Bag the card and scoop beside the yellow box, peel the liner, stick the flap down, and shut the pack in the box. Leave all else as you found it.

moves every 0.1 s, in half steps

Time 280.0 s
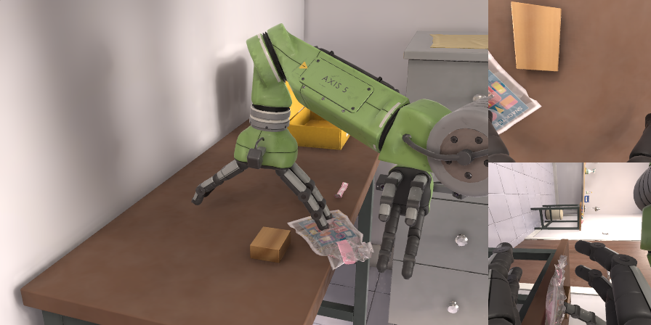C521 R553588416458512410495401490078t519421645i518515647m482515647r482426647e645564436 L505592435489599499405490528126t518601627i518398629m482398629r482602629e566547384

L500502500
L500502500
hold
hold
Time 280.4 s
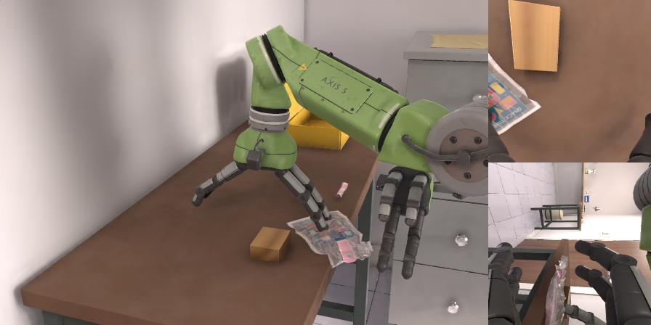C521 R553588416458512410495401490078t519421645i518515647m482515647r482426647e645564436 L504592436489599499405490528126t518601627i518398629m482398629r482602629e566547384

L503498499
hold
L500500500
L499504502m500499500
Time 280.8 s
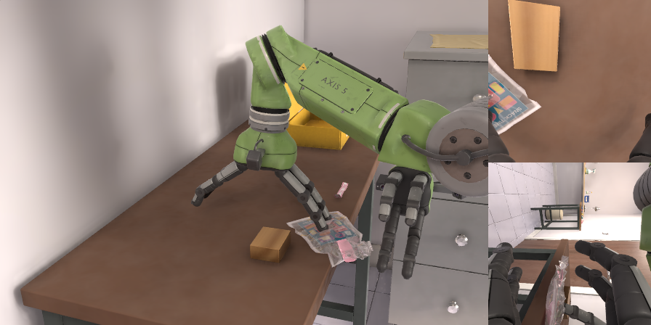C521 R553588416458512410495401490078t519421645i518515647m482515647r482426647e645564436 L504592436489599499405490528126t518601627i518398629m482398629r482602629e566547384

L496504499500494500500m500499499
L492502493500484500500
L488500487500474500500
L486500485501468503500
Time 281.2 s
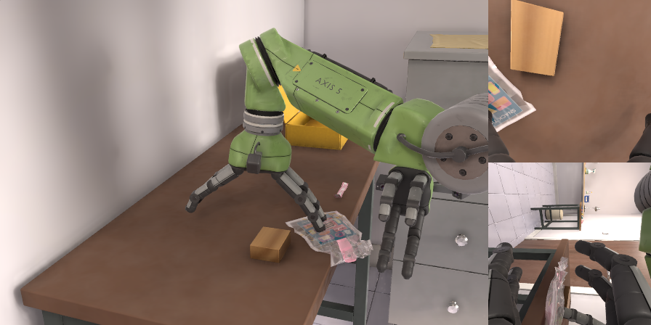C521 R553588416458512410495401490078t519421645i518515647m482515647r482426647e645564436 L502593434490599498402490515126t518601627i518398629m482398629r482602629e565546385

L486498485501464503500
L486498485500464500500
L486498485500466500500
L487498483500466500500
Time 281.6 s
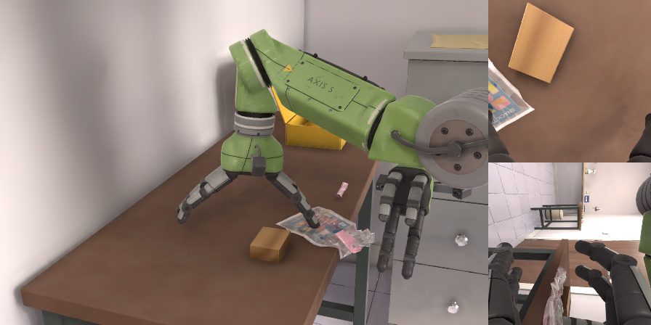C521 R553588416458512410495401490078t519421645i518515647m482515647r482426647e645564436 L499593431490599496401490490126t518601627i518398629m482398629r482602629e563544384

L491498488499476502500m500499500
L498498495499490502500
L503498499500498500500
hold
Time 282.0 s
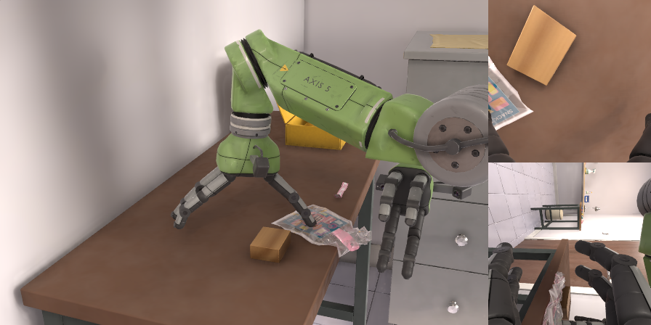C521 R553588416458512410495401490078t519421645i518515647m482515647r482426647e645564436 L498593430491599495402490482126t518601627i518398629m482397628r482602629e562543384

hold
Lm500501500
hold
hold
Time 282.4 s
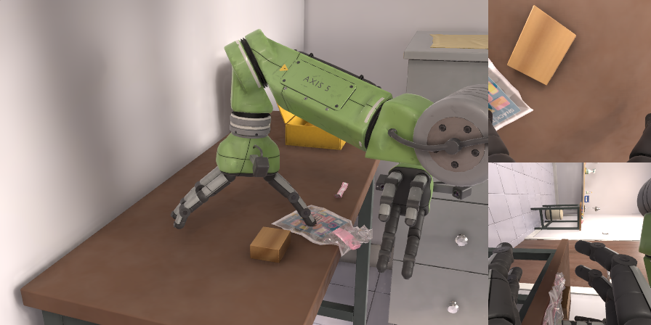C521 R553588416458512410495401490078t519421645i518515647m482515647r482426647e645564436 L498593430491599495402490482126t518601627i518398629m482398629r482602629e562543384

hold
hold
hold
hold
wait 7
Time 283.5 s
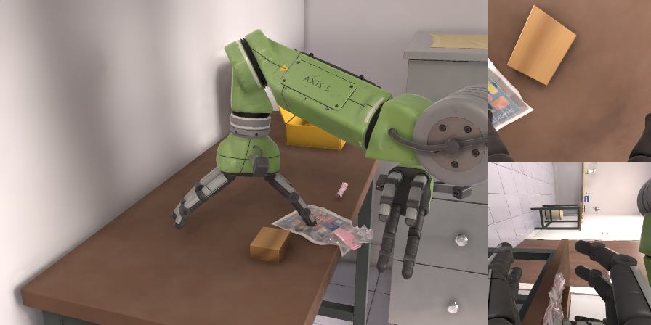C521 R553588416458512410495401490078t519421645i518515647m482515647r482426647e645564436 L498593430491599495402490482126t518601627i518398629m482398629r482602629e562543384

hold
L503498492500486500500
L505498487500472500500
L505500485500466500500
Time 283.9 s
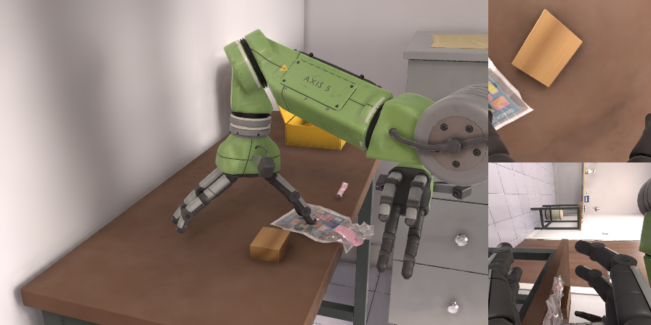C521 R553588416458511410495401490078t519421645i518515647m482515647r482426647e645564436 L498593428492599494405490470126t518601627i518398629m482398629r482602629e562543383

L505500485500466500500
L506498483500468500500
L506498483499468502500
L505498485499466502500
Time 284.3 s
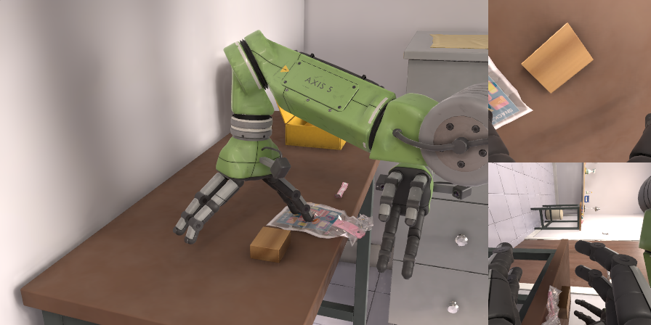C521 R553588416459512410495401490078t519421645i518515647m482515647r482426647e645564436 L499593425493599492415490448126t518601627i518398629m482398629r482602629e563542382

L505498485500466500500
L505498485500466500500
L505500485500470500500
L503500491500480500500
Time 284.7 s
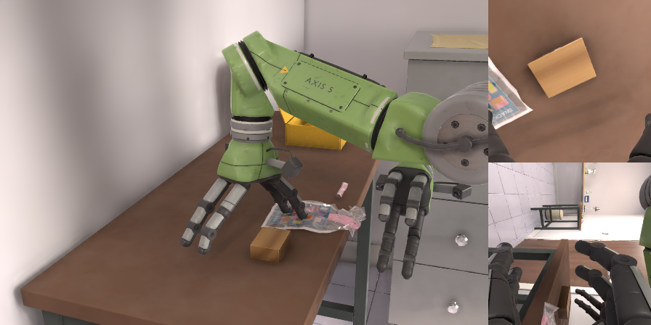C521 R553588416459512410495401490078t519421645i518515647m482515647r482426647e645564436 L500593422495599491429490430126t518601627i518398629m482398629r482602629e563541381

L503498497
hold
hold
hold
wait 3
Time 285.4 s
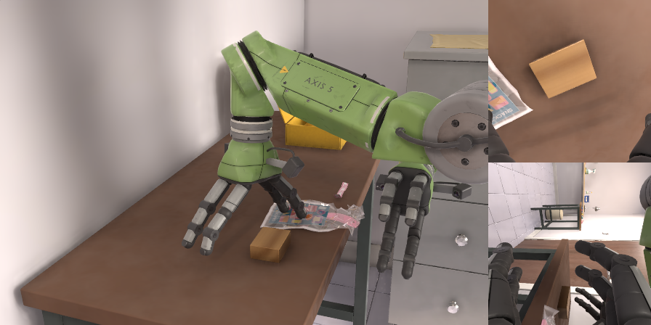C521 R553588416458512410495401490078t519421645i518515647m482515647r482426647e645564436 L500593422495599490430490429126t518601627i518398629m482398629r482602629e563541381

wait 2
L501496498
L501492498
L503490499
L503490499
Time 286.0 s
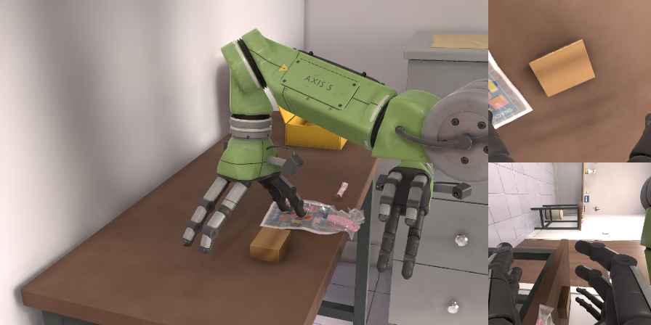C521 R553588416458512410495401490078t519421645i518515647m482515647r482426647e645564436 L500592422495599490430490429126t518601627i518398629m482398629r482602629e563541381

L503490499
L502486501500502500500
L502480501
L504474501500506500500
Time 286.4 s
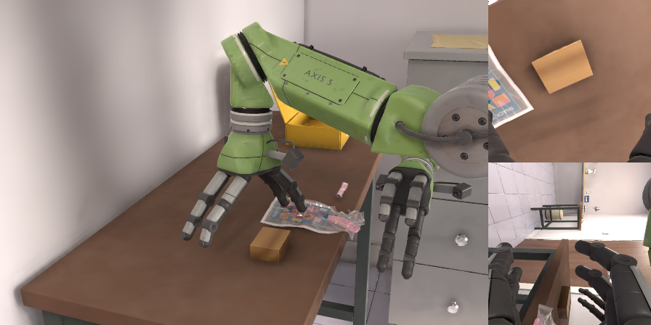C521 R553588416458512410495401490078t519421645i518515647m482515647r482426647e645564436 L500590422495599491430490430126t518601627i518398629m482398629r482602629e563539381

L508476503500510500500
L513480507500516500500
L517486512500526500500
L523492519500534500500
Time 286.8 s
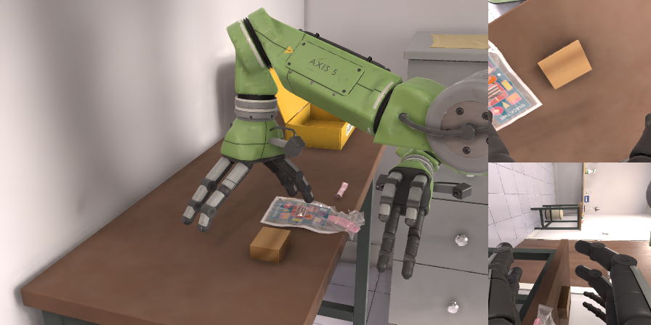C521 R553588416459512410495401490078t519421645i518515647m482515647r482426647e645564436 L502586424494599491422490439126t518601627i518398629m482398629r482602629e564538381

L527498520498538499500
L527498520498540499500
L524498521500540500500
L525498519500538500500
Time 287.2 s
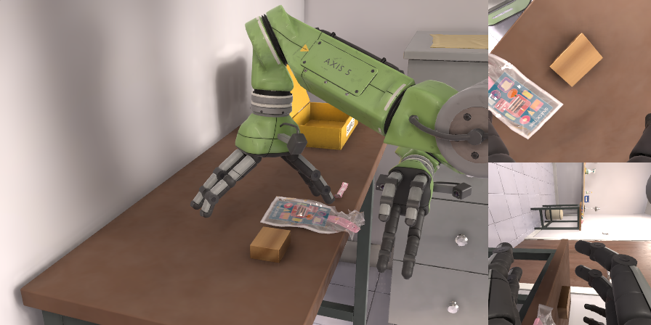C521 R553588416459511410495401490078t519421645i518515647m482515647r482426647e645564436 L507585428492599493408489463126t518601627i518398629m482398629r482602629e567541382

L525498519500538500500
L525496519500538500500
L527498520500538500500
L527496520500538500500
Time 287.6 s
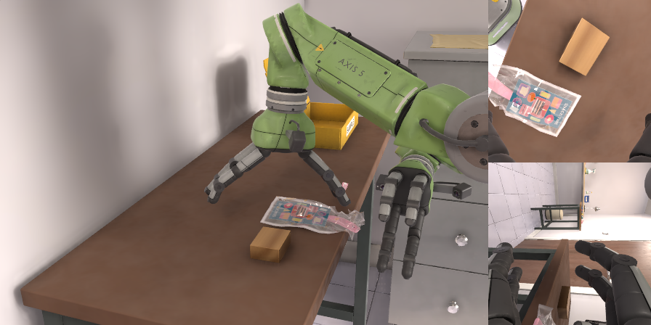C521 R553588416459511410495401490078t519421645i518515647m482515647r482426647e645564436 L512585433490599495401489490126t518601627i518398629m482398629r482602629e571543383

L525498519501540498500
L524498521501540498500
L525498519500538500500
L523496519502536501500
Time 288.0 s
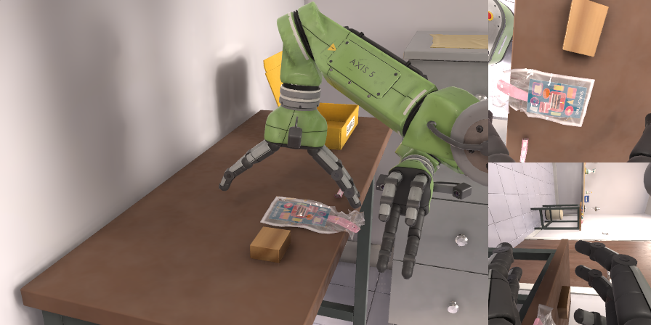C521 R553588416458511410495401490078t519421645i518515647m482515647r482426647e645564436 L516585437490599498402490515126t518601627i518398629m482398629r482602629e573544384

L517498512502522501500
L507498505500508500500
hold
hold
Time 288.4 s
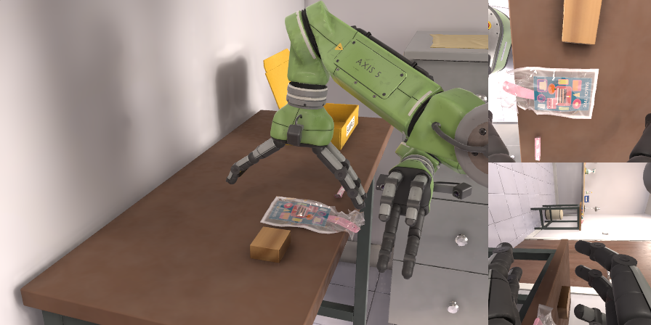C521 R554588416458511410495401490078t519421645i518515647m482515647r482426647e645564436 L518585439489599499405490529126t518601627i518398629m482398629r482602629e574545384

R499496504 L493504508500504500500
R497492509 L483510517500508500500
R495490515 L480516521500512500500
R495492515 L480516521502512501500
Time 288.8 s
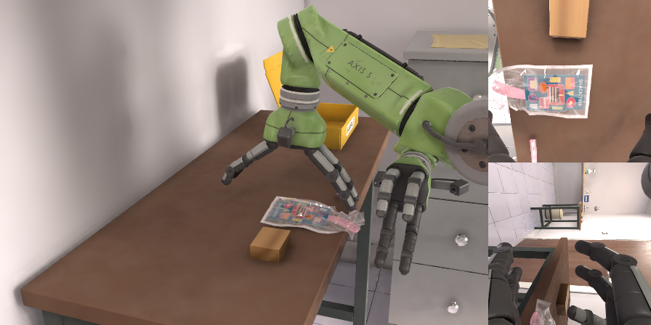C521 R553587418458511410495401490078t519421645i518515647m482515647r482426647e644564437 L516587442490599500406490534126t518601627i518398629m482398629r482602629e571545386

R496492511 L485516514
R496490511 L491516507
R495488513 L495518502
R496490511 L496518501
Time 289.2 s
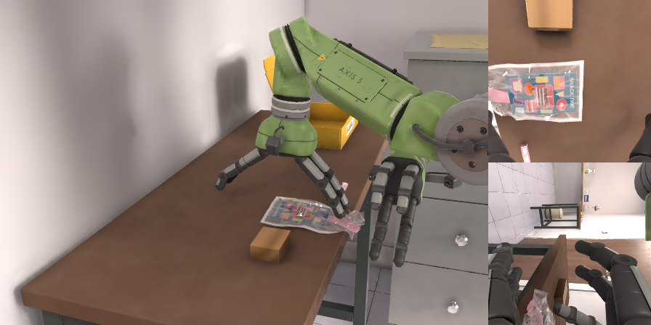C521 R551585421458511410495401490078t519421645i518515647m482515647r482426647e642563439 L513591444489599500407490536126t518601627i518398629m482398629r482602629e570545388

R498494506 L498516499
L500512500
L502512501
L503512499
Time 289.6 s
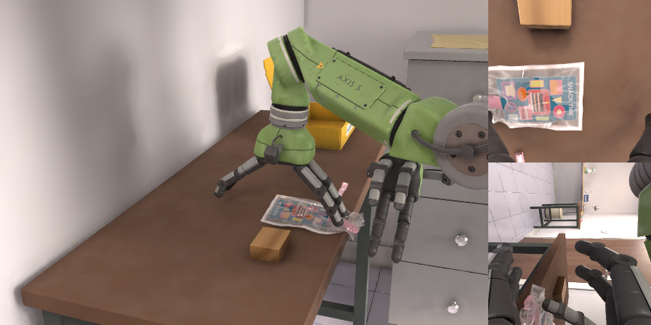C521 R551584422458511410495401490078t519421645i518515647m482515647r482426647e642562439 L512594445489599501407490536126t518601627i518398629m482398629r482602629e570547388

L503512499
L501512498
L501510498
hold
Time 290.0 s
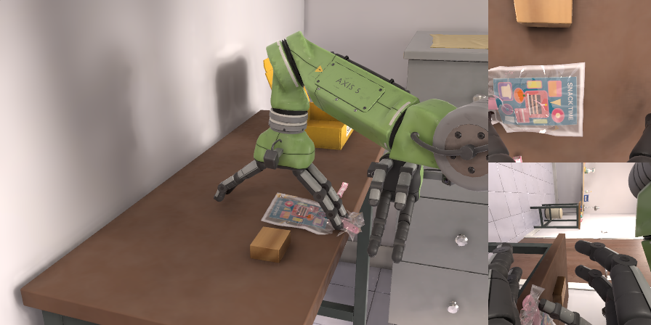C521 R551584422458511410495401490078t519421645i518515647m482515647r482426647e642562439 L512596445490600501407491536126t518601627i518398628m482397628r482602629e569547388

hold
hold
R499494504
R495488507
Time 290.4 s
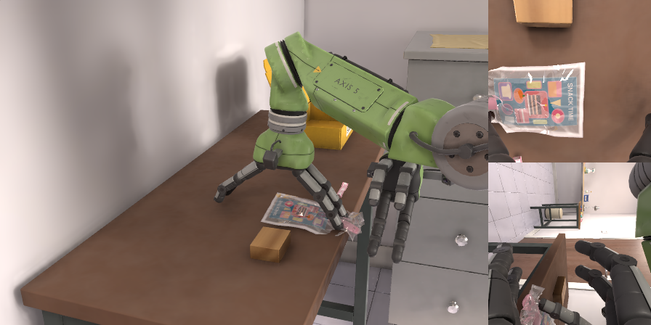C521 R551584422459511410495401490078t519421645i518515647m482515647r482426647e642562439 L512596445491600500407491536126t518601627i518398628m482397628r482602629e569547388

R493484508 L503504499501502504500
R494486506
R494486506
R494486506
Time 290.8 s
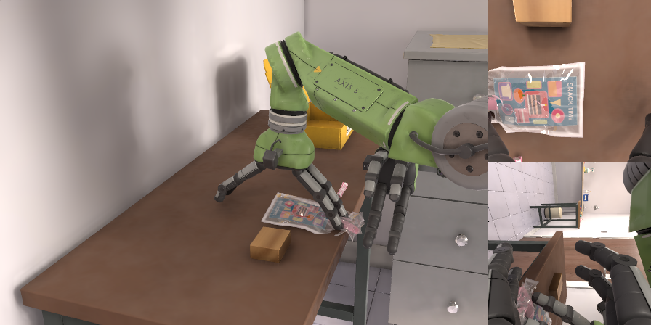C521 R549581424459511410495401490078t519421645i518515647m482515647r482426647e640561441 L512596445491600500407491537126t518601627i518398628m482397628r482602629e569547388

R494490504
R495494502
R496494501 Lm500501501
R493494502
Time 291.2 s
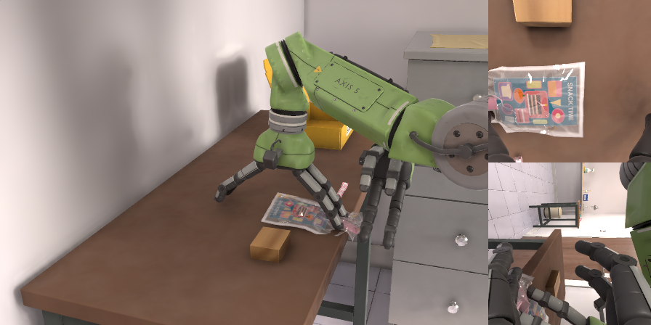C521 R548580425459511410495401490078t519421645i518515647m482515647r482426647e639560441 L512596445491600500407491537126t518601627i518398628m482397628r482602629e569547388

R493494502
R494496500
R494494500r500500499
R494496500r500498499 Lm500502502
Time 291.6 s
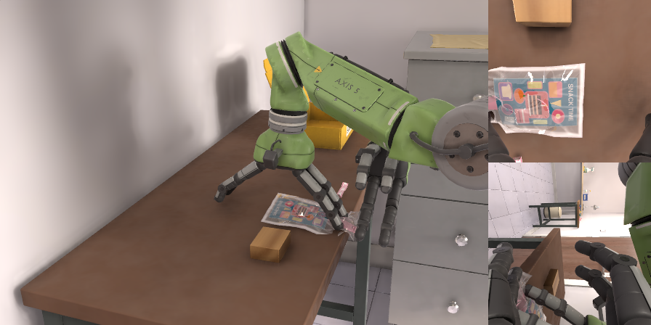C521 R546579425459511410495401490078t519421645i518515647m482515647r482426647e637560442 L512596445491600500407491537126t518601627i518397628m482397628r482602629e569547388

R494494500r500497498
R493496502502500501500
R491496501r500498499
R491496501r500499500 Lm500502502
